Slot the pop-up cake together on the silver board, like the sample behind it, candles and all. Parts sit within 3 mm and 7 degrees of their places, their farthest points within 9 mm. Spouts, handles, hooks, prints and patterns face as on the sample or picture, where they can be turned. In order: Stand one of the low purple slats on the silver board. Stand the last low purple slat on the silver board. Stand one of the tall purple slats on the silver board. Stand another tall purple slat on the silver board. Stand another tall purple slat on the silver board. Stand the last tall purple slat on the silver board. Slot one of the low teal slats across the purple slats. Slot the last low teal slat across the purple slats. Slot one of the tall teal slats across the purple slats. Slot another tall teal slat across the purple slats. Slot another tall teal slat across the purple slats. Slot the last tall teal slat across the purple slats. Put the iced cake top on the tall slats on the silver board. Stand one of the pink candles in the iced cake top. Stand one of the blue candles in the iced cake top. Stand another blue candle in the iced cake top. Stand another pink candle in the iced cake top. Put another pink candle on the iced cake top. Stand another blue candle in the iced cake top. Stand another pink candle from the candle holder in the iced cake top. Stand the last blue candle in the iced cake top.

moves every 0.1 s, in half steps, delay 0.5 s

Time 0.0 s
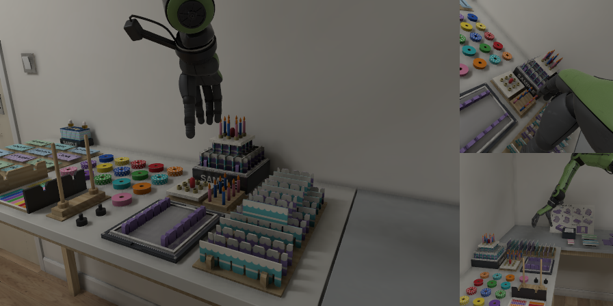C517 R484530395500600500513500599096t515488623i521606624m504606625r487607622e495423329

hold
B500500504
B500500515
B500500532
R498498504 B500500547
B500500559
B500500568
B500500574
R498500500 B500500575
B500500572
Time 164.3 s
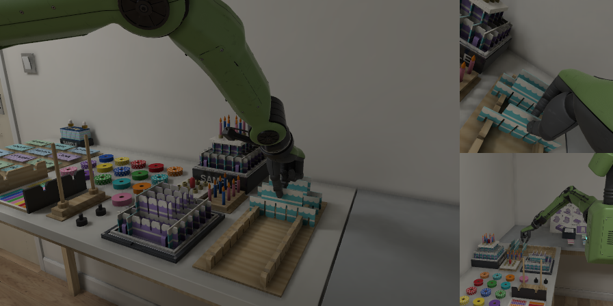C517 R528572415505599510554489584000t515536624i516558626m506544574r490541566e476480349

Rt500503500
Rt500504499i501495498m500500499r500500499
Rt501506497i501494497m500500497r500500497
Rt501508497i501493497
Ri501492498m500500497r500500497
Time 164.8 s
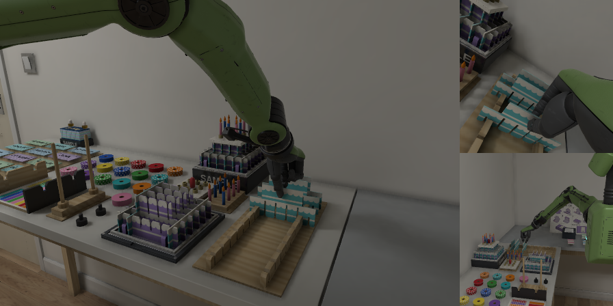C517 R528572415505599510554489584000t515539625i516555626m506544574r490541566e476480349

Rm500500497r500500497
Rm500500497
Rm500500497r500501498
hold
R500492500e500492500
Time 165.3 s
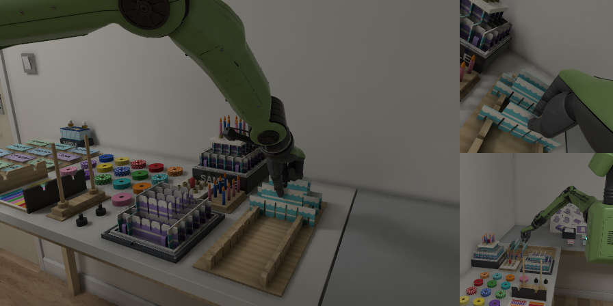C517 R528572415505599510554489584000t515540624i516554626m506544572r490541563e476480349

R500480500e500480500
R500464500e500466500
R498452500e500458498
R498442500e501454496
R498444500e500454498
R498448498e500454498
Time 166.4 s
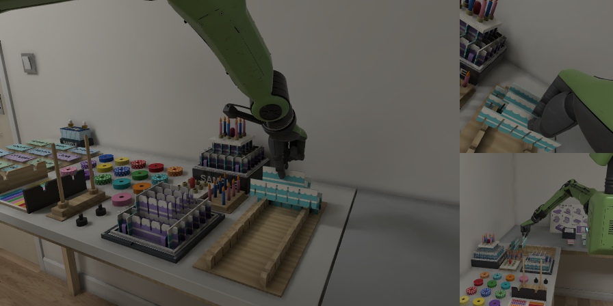C517 R529560415505599511553488584000t515540624i516553626m506544567r490542560e476469348

R496452498e500454500
R496456498e500454502
R496468498e499460504
R498484500
hold
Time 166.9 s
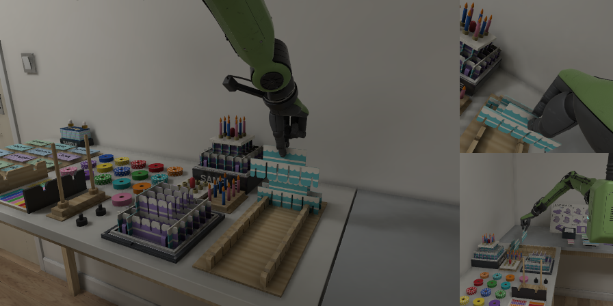C517 R529547415505599511553488584000t515540624i516553626m506544567r490542560e476456348

hold
hold
hold
R477506503496486499500
R455514506492472501500
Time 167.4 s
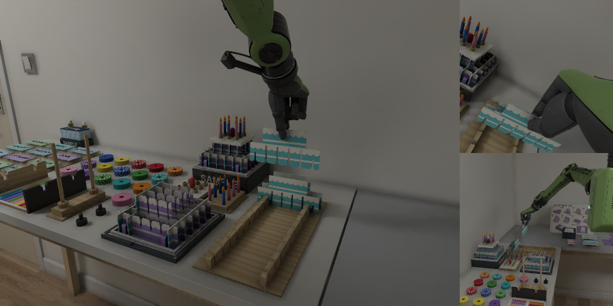C517 R528538414505599510554489584000t515540624i516553626m506544567r490542560e476446348

R445518507490466501500
R445516507490464501500
R443516505490464501500
R443514505492464501500
R443512503494464503500
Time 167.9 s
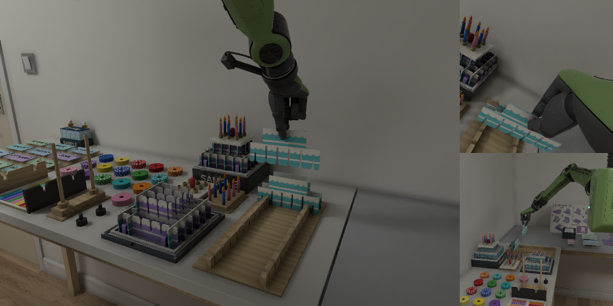C517 R527539415505599509551490586000t515540624i516553626m506544567r490542560e476446349

R443512501494462503500
R445512501496462503500
R443510501496462501500
R444508499498464502500
R444506497498464504500
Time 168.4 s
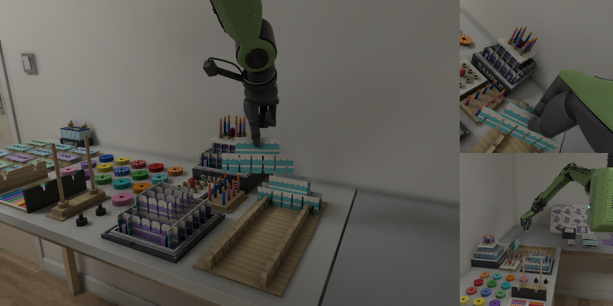C517 R512544416503600501521498598000t515540624i516553626m506544567r490542560e476445350

R444506495499462504500
R444506495501462504500
R446504493501464504500
R446502493501464504500
R444500493503462504500
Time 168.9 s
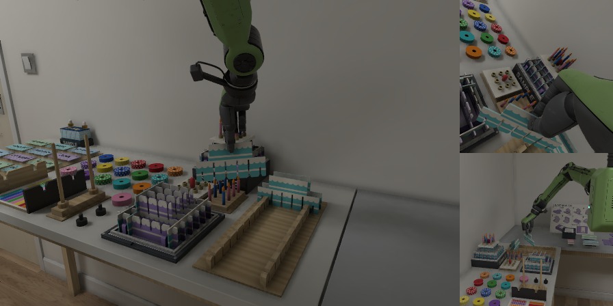C517 R498547416502600498487502599000t515540624i516553626m506544567r490542560e476444352

R445500491505464505500
R445500491505464507500
R447498489505464507500
R447496489507464507500
R447494487509464507500
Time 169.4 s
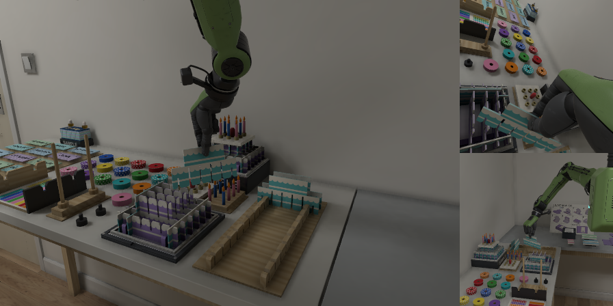C517 R484548414499600498455501590000t515540624i516553626m506544567r490542560e476444354

R451494488509468507500
R457494488507472507500
R475496493503484504500
R490498497
Rt502507499m500500499r500500499
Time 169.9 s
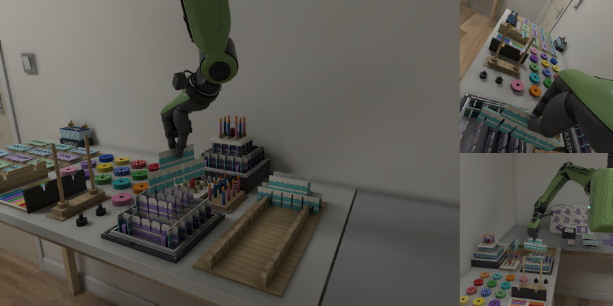C517 R469548412494600503429494570000t515540624i516553626m506544567r490542560e476444356

R500498500500500500500
R500500500
R500508500e500508500
R500526500e500526498
R500542500e500542498
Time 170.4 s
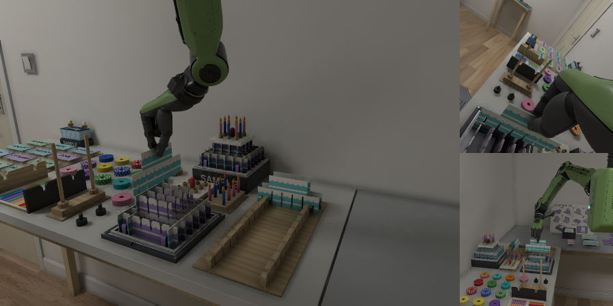C517 R461547410489599506417487554000t515540624i516553626m506544567r490542560e476443357

R502554502e500548500
R500556502e500548500
R500552502e500548500
R500542502e500546500
R502526502e500532500
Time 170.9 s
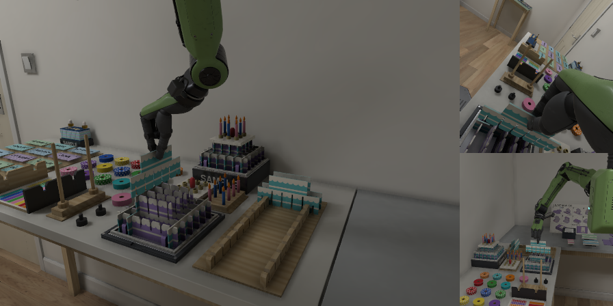C517 R460549410489599506417487554000t516540625i516553626m507544566r490542559e476446357

R500510502
hold
hold
hold
hold
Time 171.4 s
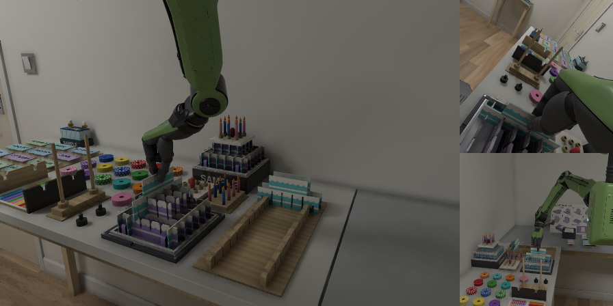C517 R461562410489599506417488555000t516540625i516553626m507544566r490542559e476458357

hold
R500506500e500508498
R500520500e500520498
R500534500e500536500
R500542500e500542500
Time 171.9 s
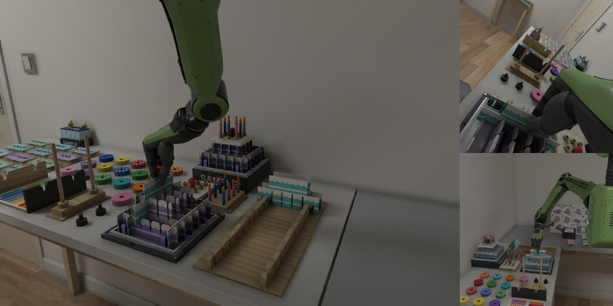C517 R461563410489599506417487554000t516540625i516553626m507544566r490542559e476460358

R500536500e500536500
R500520500e500520500
R500504500
hold
hold
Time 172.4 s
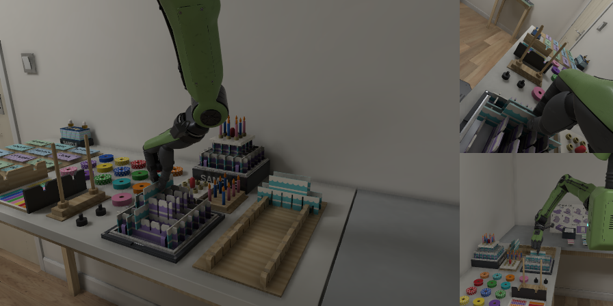C517 R461567410489599506417487554000t515540625i516553626m507544566r490542559e476463357

Rt501508497
Rt501506498i501494498
Rt500502499i500498499
Rt500499500i500501500
Rt500498500i500502500
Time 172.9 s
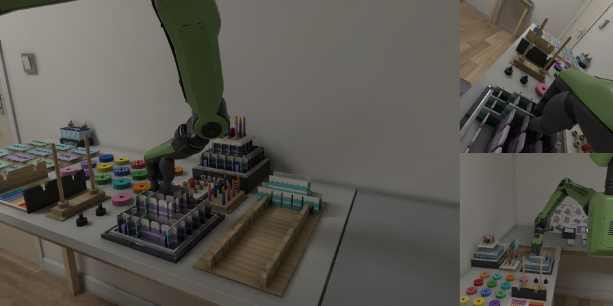C517 R461571410489599506417487554000t516540625i516553626m507544566r490542559e476468358

Rt500497500i500503500
Rt500496500i499504500
Rm500500502r500499503
Rt500499500i500502500r500499505
Rm500500502r500499505
Ri500500499m500500502r500499504
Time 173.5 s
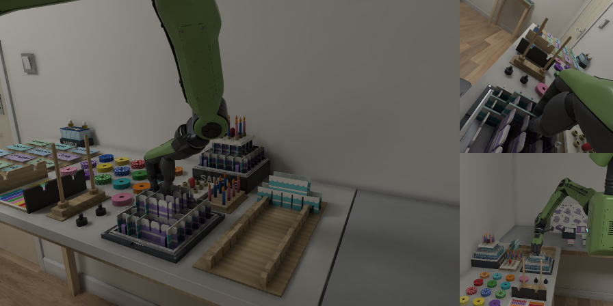C517 R461571410489599506417487554000t515539625i516555626m507544566r490542559e476468357

R500496500m500500502
R502474502499496510500m500500502
R506448503497494520500m500500502r500500501
R523452509494506515500m500500502
R540474515490522503500m500500502
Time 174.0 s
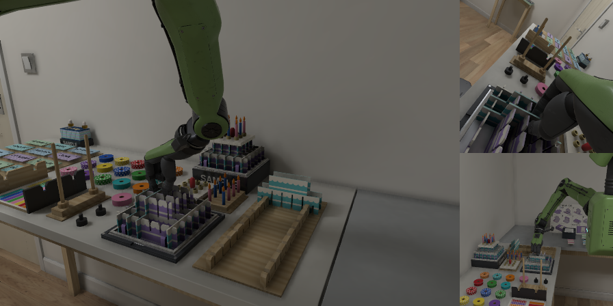C517 R461571410489599506417487554001t515535625i516558626m507544568r490541563e476468357

R550494519487530492500m500500502
R554504521487534488500
R554506523490534487500m500500501
R556506521490536487500
R556504521492536487500
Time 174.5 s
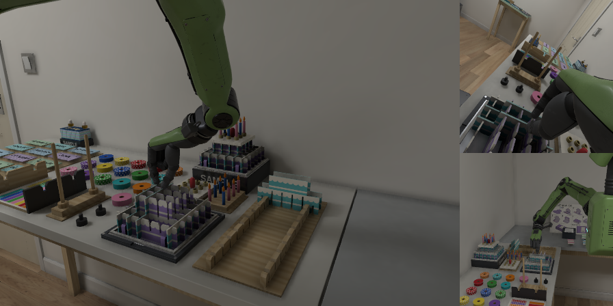C517 R462564411480598504418481554001t515535625i516558625m507544572r490540566e476466357

R556504519494536487500
R558500520496536487500
R558498520496536487500
R558496518498536488500
R558494518499538490500
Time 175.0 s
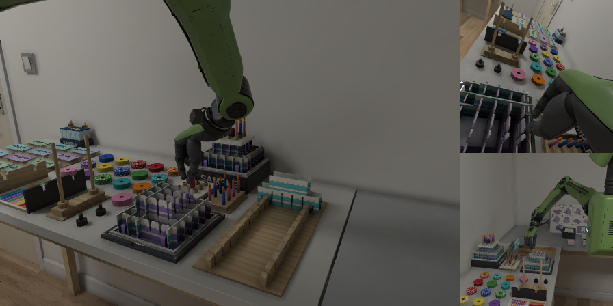C517 R477564416489599498437494578001t515535625i516558625m507544574r490540566e476465358

R560490516501538490500
R560488516501536490500
R560486516503536490500
R561486514505538491500
R561482514507538489500
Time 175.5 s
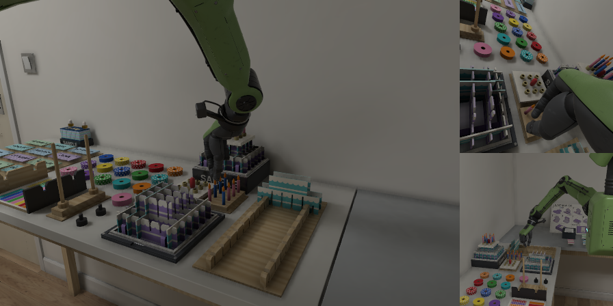C517 R492564421498600496465503594001t515535625i516558625m507544574r490540566e476464359

R561480512507536489500
R561476512509536491500
R561474510509536491500
R559472510511534489500
R558470507513534490500
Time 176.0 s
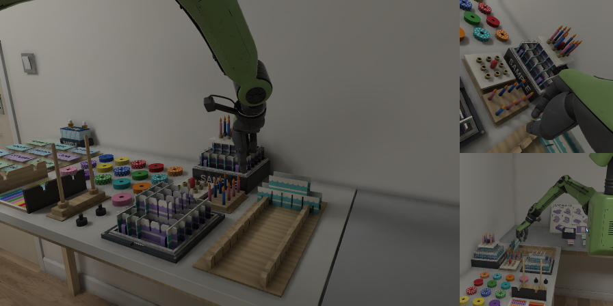C517 R508561425505600497499503600001t515535625i516558625m507544574r490540566e475463359

R554470507513532492500
R548472504513528494500
R530482504509518495500
R512492502
hold
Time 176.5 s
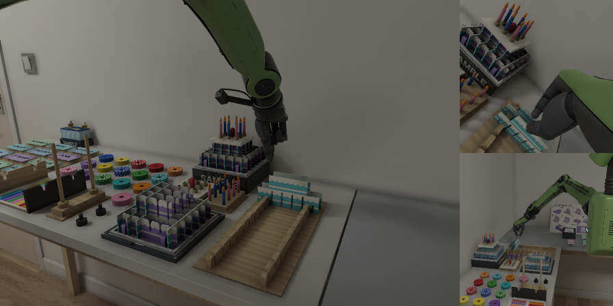C517 R525554428514599503531493595001t515535625i516558625m507544574r490540566e475462361

hold
hold
R498508500e500508498
R498524500e500524498
R500542500e500538502
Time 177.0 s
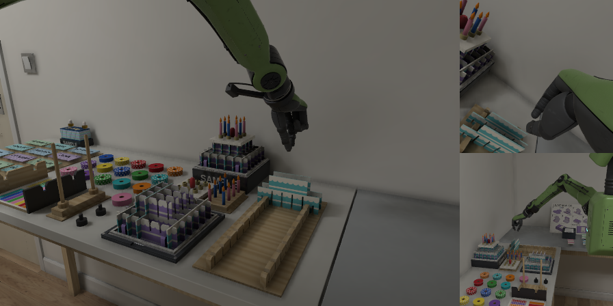C517 R535549429519598508549483586001t515535625i516558625m507544574r490540566e475462361

R502552502e499546506
R502556502e499548506
R500552502e499546504
R500544502e500546498
R500526500e501536494
R500510500
